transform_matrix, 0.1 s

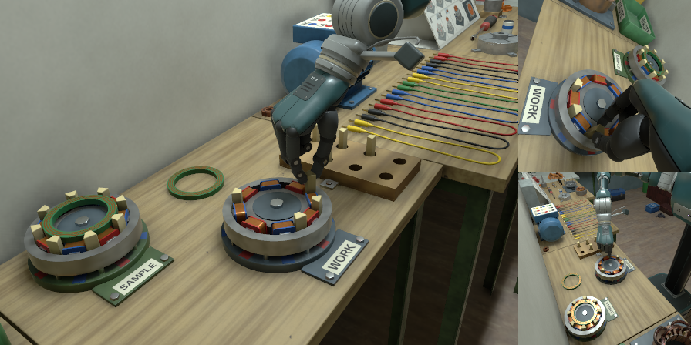R 476 -48 82, -1 1 -100, 41 91 0, 2, tips 15 34 124, 16 56 125, 7 45 63, -10 42 56, -22 42 51. Base. Camera 180 420 418, 54 -66 -51, -79 -60 -6
matrix: -0.914 0.406 -0.006 0.476 0.406 0.914 0.006 -0.048 0.008 0.003 -1.000 0.082; gripper: 0.002; thumb: 0.015 0.034 0.124; index: 0.016 0.056 0.125; middle: 0.007 0.045 0.063; ring: -0.010 0.042 0.056; little: -0.022 0.042 0.051
base: 0.000 0.000 0.000

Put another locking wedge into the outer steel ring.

matrix: -0.914 0.406 -0.004 0.477 0.406 0.914 0.006 -0.049 0.006 0.004 -1.000 0.070; gripper: 0.000; thumb: 0.016 0.044 0.120; index: 0.018 0.046 0.122; ring: -0.011 0.042 0.056; little: -0.021 0.041 0.051
